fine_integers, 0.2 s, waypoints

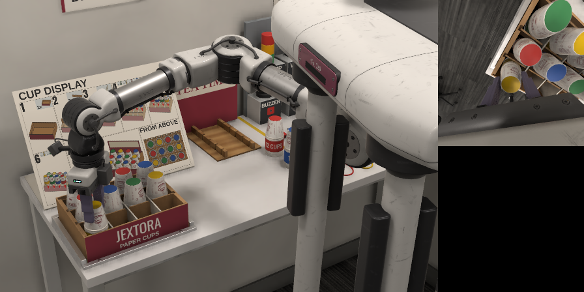R 429 524 111, 1 1 -100, 88 -47 0, 42. Base. Camera -751 534 869, 86 -21 -47, -25 -97 -1
42904,52357,11078,-26945,-16147,-150,4242,0,0,0

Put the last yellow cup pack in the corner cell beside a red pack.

42904,52355,9978,-26933,-16134,-164,5442,8,1,0
